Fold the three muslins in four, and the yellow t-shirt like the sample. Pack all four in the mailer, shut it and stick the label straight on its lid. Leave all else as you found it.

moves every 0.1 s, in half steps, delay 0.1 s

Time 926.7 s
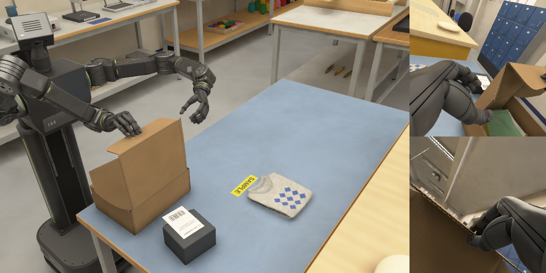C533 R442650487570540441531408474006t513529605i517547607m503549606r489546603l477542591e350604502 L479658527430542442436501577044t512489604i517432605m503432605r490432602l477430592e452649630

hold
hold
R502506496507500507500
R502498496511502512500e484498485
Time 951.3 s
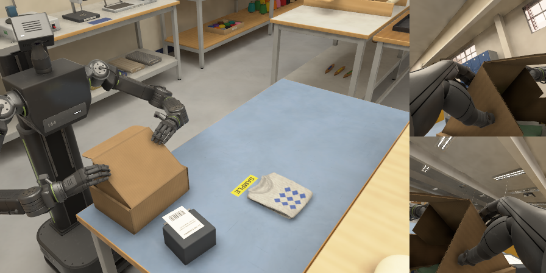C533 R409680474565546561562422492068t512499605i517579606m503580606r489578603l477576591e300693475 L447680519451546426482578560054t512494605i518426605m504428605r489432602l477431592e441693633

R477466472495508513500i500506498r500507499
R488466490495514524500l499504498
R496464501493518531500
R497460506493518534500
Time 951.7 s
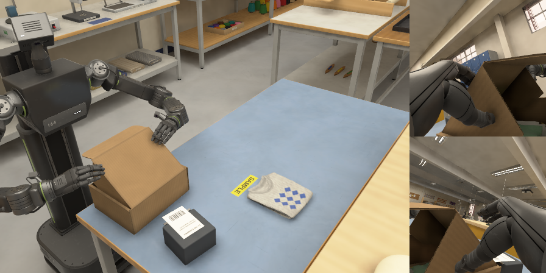C533 R405675468564551557567427491081t512490603i517587605m503589606r489590602l477586587e296687472 L447680519451546426482578560054t512494605i518426605m504428605r489432602l477431592e441693633

R498454507493520534500
R497452506493520534500
R496454507492520532500
R497458508490520534500e498426486
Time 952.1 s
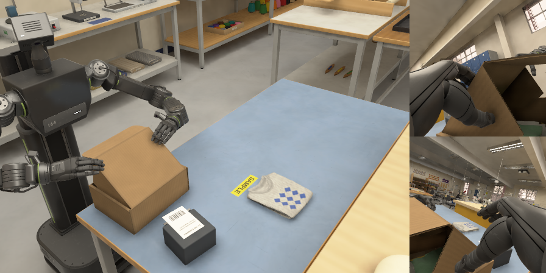C533 R405668469557566548580442485081t512490603i517586605m503589606r489590602l476588586e292673468 L447680519451546426482578560054t512494605i518426605m504428605r489432602l477431592e441693633

R497464508492520535500
R500468508493520534500
R502474514493520534500
R506478521493520534500
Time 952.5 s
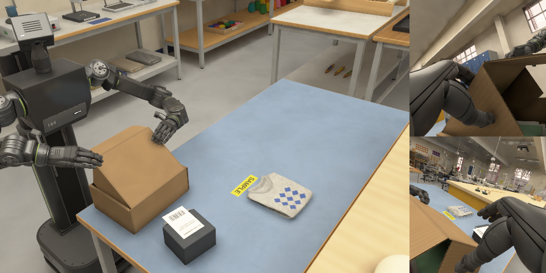C533 R404662470547580538588459477081t512490603i517586605m503589606r489590602l476588586e293661465 L447680519451546426482578560054t512494605i518426605m504428605r489432602l477431592e441693633

R512482530492522535500
R519484537492522535500
R524484543490520534500
R527486546490520534500
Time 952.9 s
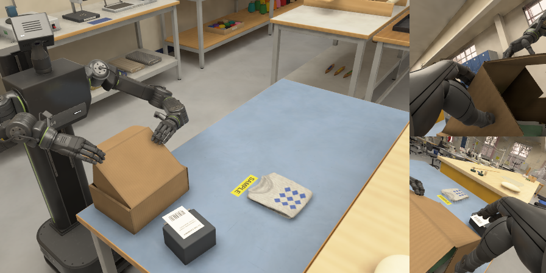C533 R406660473535589530591475468081t512490603i517586605m503589606r489590602l476588586e301654464 L447680519451546426482578560054t512494605i518426605m504428605r489432602l477431592e441693633

R527488549492520532500e580444507
R528490550493520534500e577434512 Lt500501500
R531492553493520534500e580424521
R535498558492518535500e585422530
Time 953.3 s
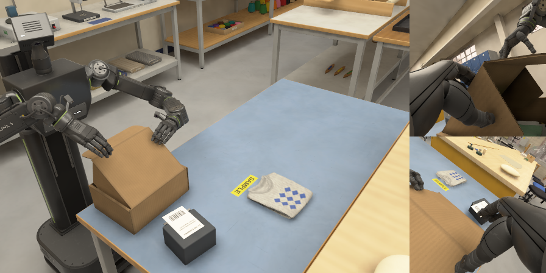C533 R411658482516596522589495455081t512490603i517586605m503589606r489590602l476588586e314645465 L447680519451546426482578560054t512494605i518426605m504428605r489432602l477431592e441693633

R540508564490518534500e591418541
R547518568492518532500e592414554
R545526565492518529500e586424559
R541530558494516525500e579438561
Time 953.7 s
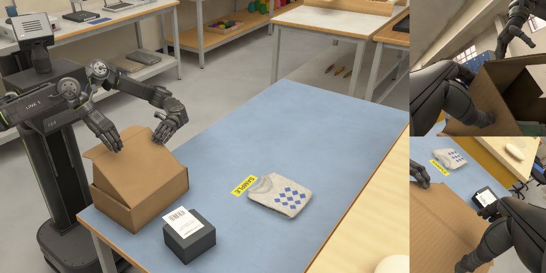C533 R417659491499599517584510447081t512490603i517587605m503589606r489590602l476588586e330630472 L447680519451546426482578560054t512494604i518426605m504429605r489432602l477431592e441693633

R532528546495512518500e565454554
R524524535495508513500e548466545
R513514520e529480528
R505506509500502503500
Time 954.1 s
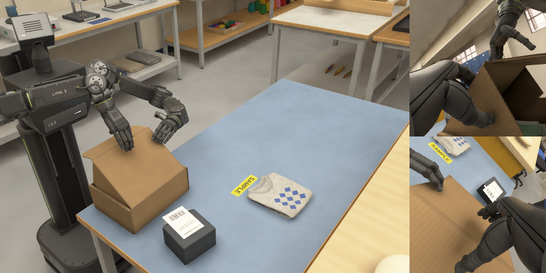C533 R424664502484598514576521438081t512490603i517587605m503589606r489590602l476588586e342620482 L448680519451546426482578560055t512495604i518427605m504429605r489432602l477431592e441693633

R499500501
R497500500500500500500
hold
Lt501499500
